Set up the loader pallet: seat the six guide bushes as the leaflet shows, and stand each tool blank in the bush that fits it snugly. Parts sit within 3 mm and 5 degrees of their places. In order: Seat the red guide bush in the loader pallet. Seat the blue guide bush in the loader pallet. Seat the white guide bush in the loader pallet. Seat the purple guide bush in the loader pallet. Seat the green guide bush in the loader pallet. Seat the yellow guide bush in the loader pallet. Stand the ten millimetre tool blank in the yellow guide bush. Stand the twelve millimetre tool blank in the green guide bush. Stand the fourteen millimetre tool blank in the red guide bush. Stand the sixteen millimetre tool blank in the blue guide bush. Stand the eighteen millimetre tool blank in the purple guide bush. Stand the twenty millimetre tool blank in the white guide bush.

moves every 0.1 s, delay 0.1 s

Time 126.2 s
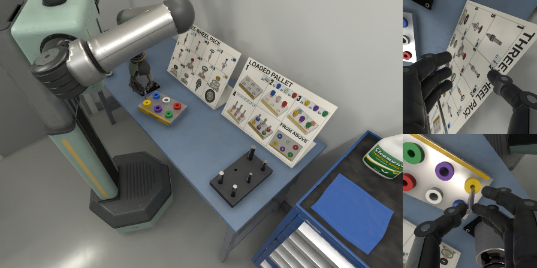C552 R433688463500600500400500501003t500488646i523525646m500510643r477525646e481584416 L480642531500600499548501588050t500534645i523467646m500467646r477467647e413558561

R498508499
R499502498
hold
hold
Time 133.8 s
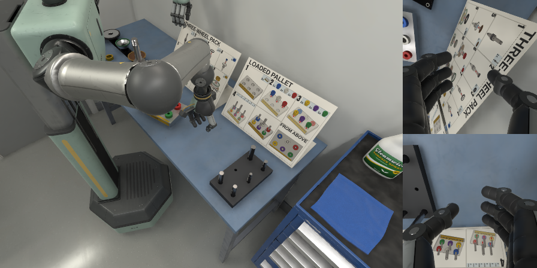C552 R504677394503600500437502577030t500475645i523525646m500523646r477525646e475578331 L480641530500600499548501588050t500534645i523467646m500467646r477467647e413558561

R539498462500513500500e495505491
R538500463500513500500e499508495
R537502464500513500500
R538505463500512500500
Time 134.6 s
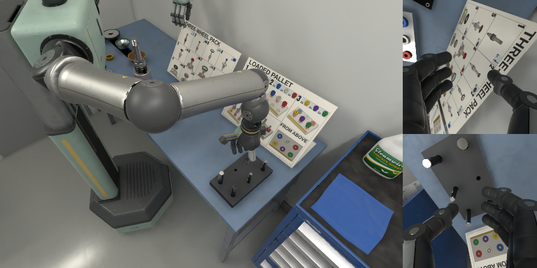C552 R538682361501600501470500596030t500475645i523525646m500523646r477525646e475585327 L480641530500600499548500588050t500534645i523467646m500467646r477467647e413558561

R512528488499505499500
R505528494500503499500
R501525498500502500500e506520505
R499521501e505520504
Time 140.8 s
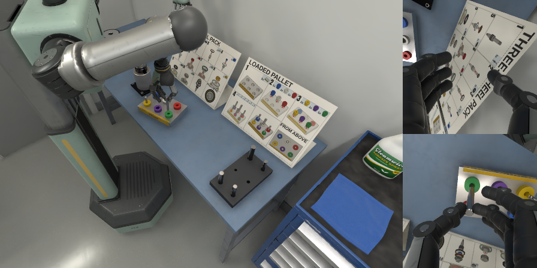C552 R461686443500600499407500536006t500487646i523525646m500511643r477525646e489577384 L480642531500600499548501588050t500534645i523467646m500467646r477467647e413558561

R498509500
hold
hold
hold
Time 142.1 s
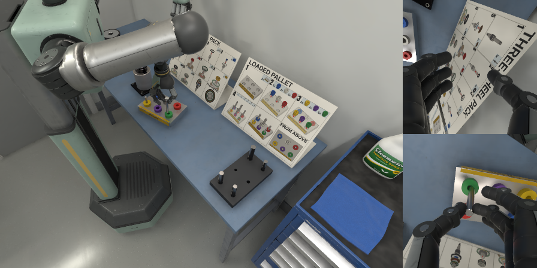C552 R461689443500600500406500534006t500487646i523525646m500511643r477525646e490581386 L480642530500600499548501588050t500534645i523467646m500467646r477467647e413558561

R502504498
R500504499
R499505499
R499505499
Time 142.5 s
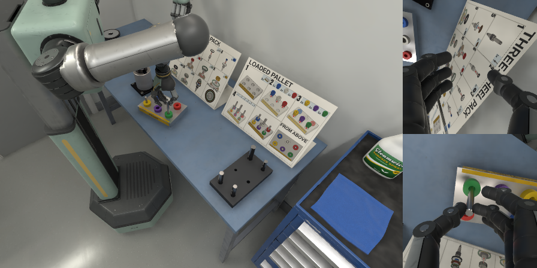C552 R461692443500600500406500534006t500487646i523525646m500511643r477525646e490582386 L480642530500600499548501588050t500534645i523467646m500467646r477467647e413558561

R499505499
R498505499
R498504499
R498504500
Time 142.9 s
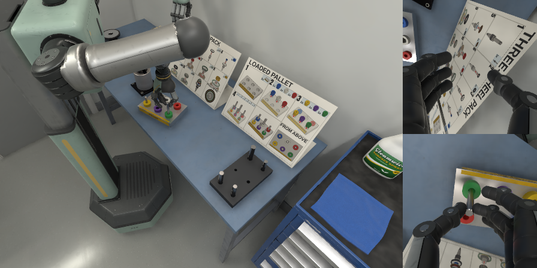C552 R461694443500600500406500534006t500487646i523525646m500511643r477525646e491585387 L480642530500600499548501588050t500534645i523467646m500467646r477467647e413558561

R498505500
R499505499
R499505499
R498506499
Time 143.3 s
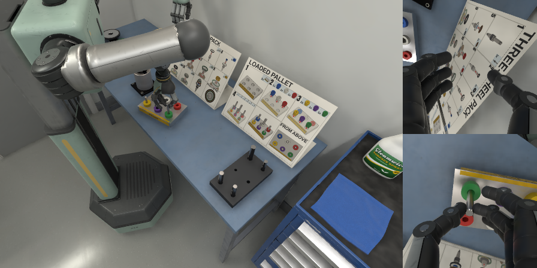C552 R461697443500600500406500534006t500487646i523525646m500511643r477525646e491586388 L480642530500600499548501588050t500534645i523467646m500467646r477467647e413558561

R498505499
R499505499
R499505499
R498505499
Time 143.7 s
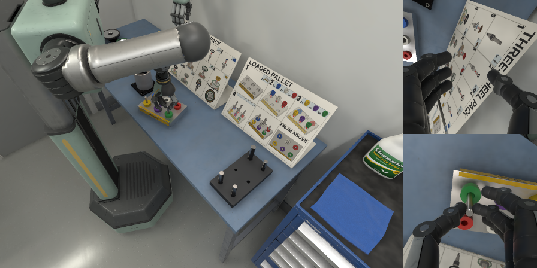C552 R461699443500600500406500534006t500487646i523525646m500511643r477525646e491588388 L480642530500600499548501588050t500534645i523467646m500467646r477467647e413558561

R499504499
hold
R499501499
hold
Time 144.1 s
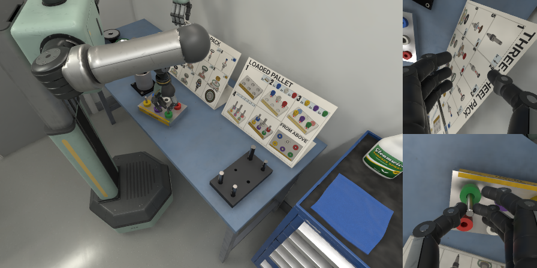C552 R461700443500600500406500534006t500488645i523525646m500511643r477525646e491590389 L480642530500600499548501588050t500534645i523467646m500467646r477467647e413558561

hold
Rt500485499m500509499
Rt500486498m500508498
Rt500487497m500508498
Rt500488499m500512501
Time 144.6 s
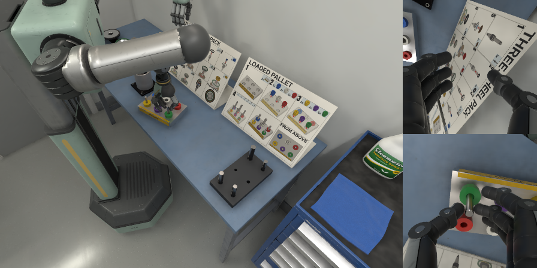C552 R460701443500600500406500534017t500480644i523525646m500515642r477525646e491590389 L480642530500600499548501588050t500534645i523467646m500467646r477467647e413558561

Rt500496501m500507504
Rt500501502m500502503
Rm500499503
Rt500503501
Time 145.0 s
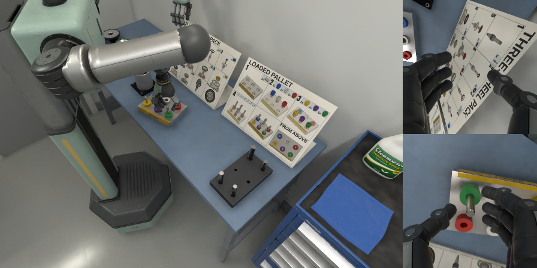C552 R460701443500600500406500534034t500472644i523525646m500524644r477525646e491590389 L480642530500600499548501588050t500534645i523467646m500467646r477467647e413558561

Rm500499502
hold
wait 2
R499491499
R500482498500501500500
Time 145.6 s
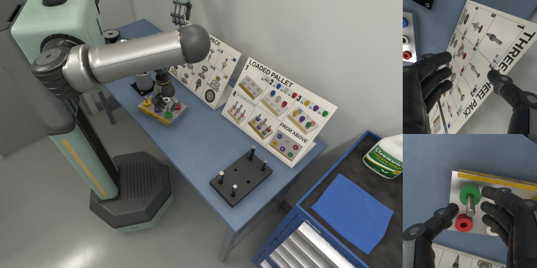C552 R460701443500600500406500534030t500475645i523525646m500523647r477525646e491590389 L480642530500600499548501588050t500534645i523467646m500467646r477467647e413558561

R503473496500504500500
R508468492500508500500e496475482
R519468484500511500500
R529471477500515500500
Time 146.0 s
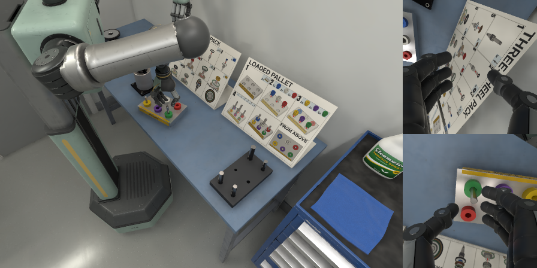C552 R462690442500600500408500540030t500475645i523525646m500523647r477525646e490582384 L480642530500600499548501588050t500534645i523467646m500467646r477467647e413558561

R534478473500517500500
R536485472500517500500
R536490472500518500500
R533493474500518500500
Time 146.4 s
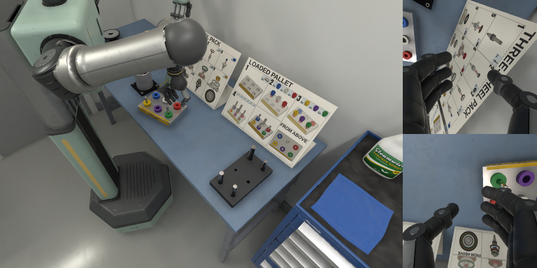C552 R477680431500600500421500561030t500475645i523525646m500523647r477525646e488576365 L480642530500600499548501588050t500534645i523467646m500467646r477467647e413558561

R532495474499518500500e494500474
R532495474499518500500e493498478
R532496476500518499500
R530498476500518499500
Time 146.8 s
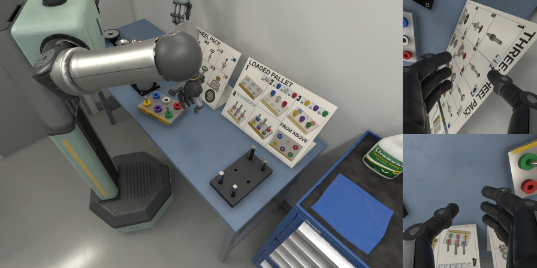C552 R492678419499600500441500581030t500475645i523525646m500523647r477525646e485576352 L480642530500600499548501588050t500534645i523467646m500467646r477467647e413558561

R529498476500518500500
R529498477500517500500
R530498477499517499500
R530498477499518499500
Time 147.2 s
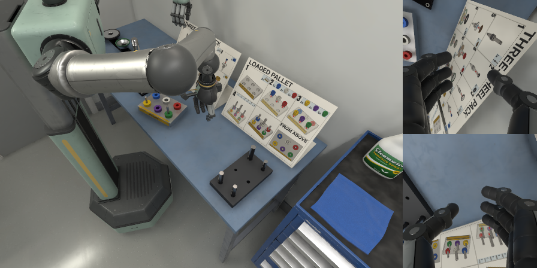C552 R505677409499600501465499594030t500475645i523525646m500523647r477525646e482578344 L480642530500600499548501588050t500534645i523467646m500467646r477467647e413558561

R529499477500518500500
R529499477500518500500e499502496
R529499477500518499500
R530499477500518499500
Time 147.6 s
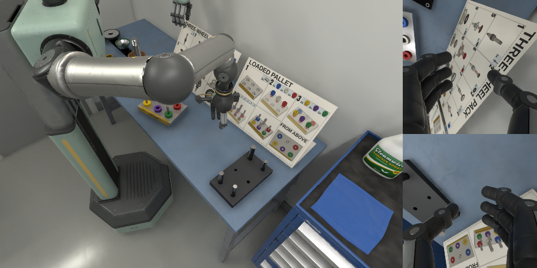C552 R519677398499600500492500600030t500475645i523525646m500523647r477525646e481579340 L480641530500600499548501588050t500534645i523467646m500467646r477467647e413558561

R531501475500518500500
R531501476500517499500
R532502475499518499500
R532503475499518500500
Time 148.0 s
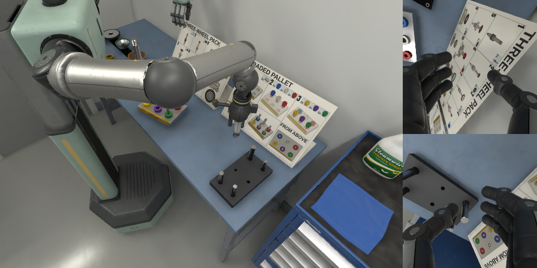C552 R533677388500600501520499598030t500475645i523525646m500523647r477525646e481582339 L480642530500600499548500588050t500534645i523467646m500467646r477467647e413558561

R535505474500518499500
R535509473500517499500
R535516472500517499500e513515524
R534522474499517499500
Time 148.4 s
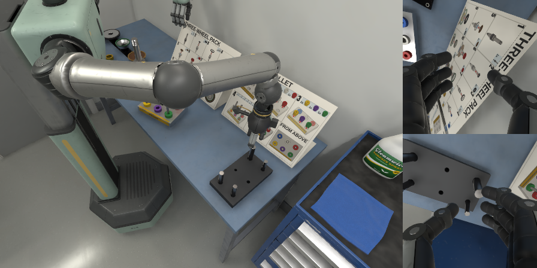C552 R549680376500600501545500589030t500475645i523525646m500523647r477525646e485586344 L480642530500600499548500588050t500534645i523467646m500467646r477467647e413558561

R525524482499513499500
R515527488500510499500
R506527495500506499500
R500526498
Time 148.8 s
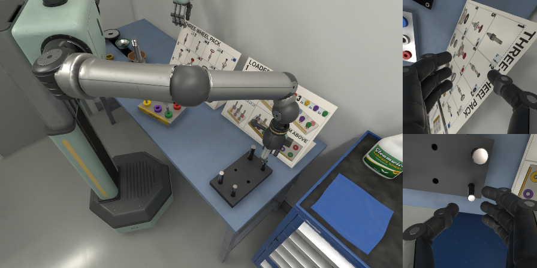C552 R560691367500600500563500578030t500475645i523525646m500523647r477525646e490596354 L480642530500600499548500588050t500534645i523467646m500467646r477467647e413558561

R499521500
R498516500
R498509500
hold
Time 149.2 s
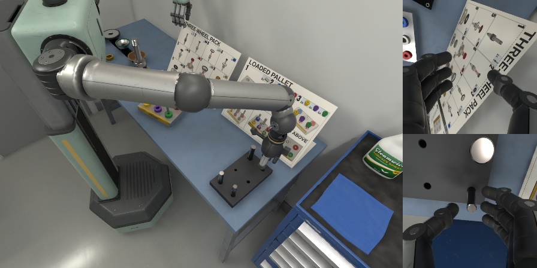C552 R561701367500600500565500576030t500475645i523525646m500523647r477525646e491602356 L480641530500600499548500588050t500534645i523467646m500467646r477467647e413558561

hold
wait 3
R498499501
hold
hold
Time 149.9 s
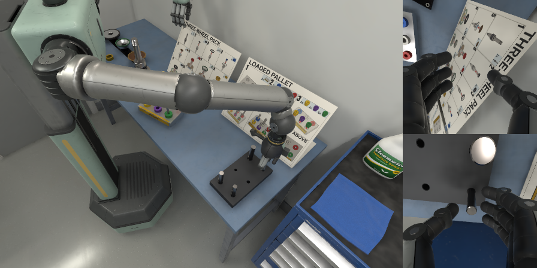C552 R561701367500600500565500576030t500475645i523525646m500523647r477525646e491603356 L480642530500600499548501588050t500534645i523467646m500467646r477467647e413558561

hold
Rt500512500m500487498
Rm500482494
Rm500482493
Rm500483492
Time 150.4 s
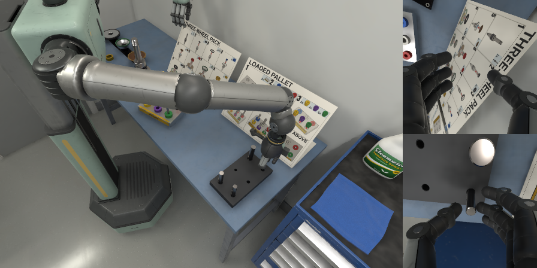C552 R561701367500600500565500576013t500482645i523525646m500513645r477525646e491603356 L480642530500600499548501588050t500534645i523467646m500467646r477467647e413558561

Rt500508498m500483491
Rt500511497
R497499499t500515496
Rt500518494
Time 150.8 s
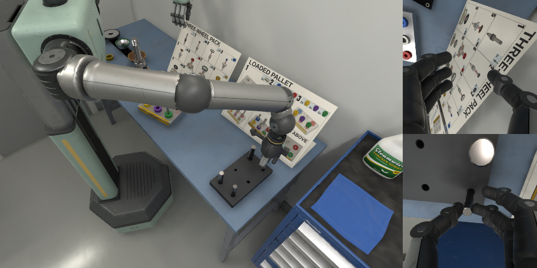C552 R561702367500600500565500576008t500484646i523525646m500510643r477525646e491603356 L480642530500600499548501588050t500534645i523467646m500467646r477467647e413558561

Rt500520492
Rt500521491
hold
hold
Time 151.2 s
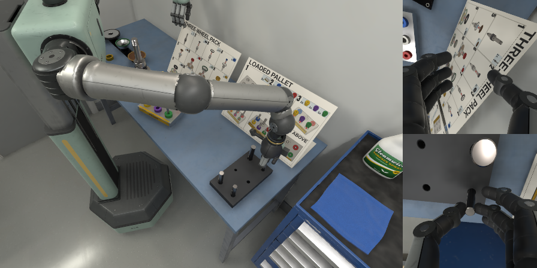C552 R561701367500600500565500576007t500488646i523525646m500513644r477525646e490603356 L480641530500600499548500588050t500534645i523467646m500467646r477467647e413558561

R499491500
R498482500
R496473500500499500500
R493467500500498500500
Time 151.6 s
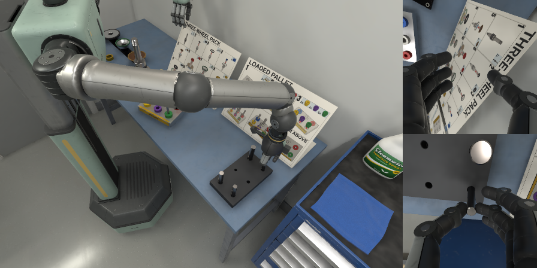C552 R561697367500600500564500576007t500489645i523525646m500514644r477525646e490601355 L480642530500600499548501588050t500534645i523467646m500467646r477467647e413558561

R483463502500495500500
R471462504500492500500e487470473
R462467510501490500500e483472469
R457474517501489500500
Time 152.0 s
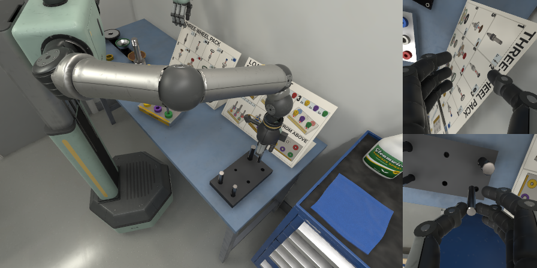C552 R552681369501600500557500582007t500489645i523525646m500514644r477525646e486589345 L480642530500600499548501588050t500534645i523467646m500467646r477467647e413558561

R456481524500488501500
R457486530500487501500
R459490535500487501500
R460493537500487501500e500491505
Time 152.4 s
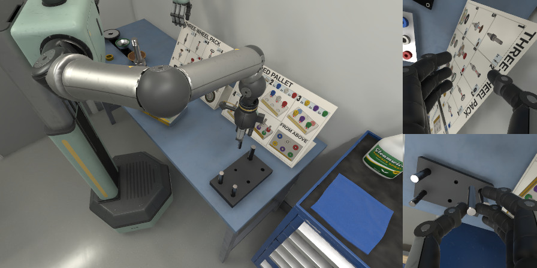C552 R533674380501600500540499592007t500489645i523525646m500514644r477525646e479582334 L480641530500600499548501588050t500534645i523467646m500467646r477467647e413558561

R462494539500486501500e502483514
R463496540500485501500e504484518
R464496542500485500500e507490520
R465497543501485500500e509495523
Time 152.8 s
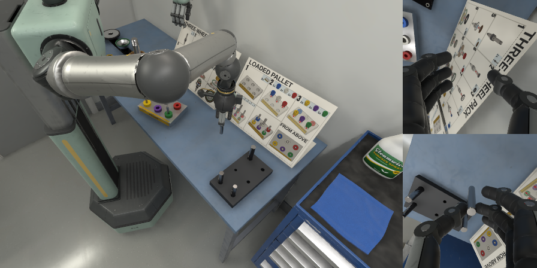C552 R517672398501600500520500598007t500489645i523525646m500514644r477525646e479576338 L480642530500600499548501588050t500534645i523467646m500467646r477467647e413558561

R467497542501485501500e509495526
R466497542500485501500e510495530
R466497542500485500500e510496532
R466499542501485500500e509497535
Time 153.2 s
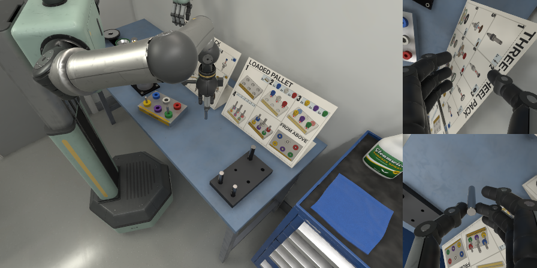C552 R502671417500600500496500600007t500489645i523525646m500514644r477525646e483573349 L480641530500600499548500588050t500534645i523467646m500467646r477467647e413558561

R466500541501486501500e507496537
R465502541500487501500
R465505540500487500500
R466508540501487500500
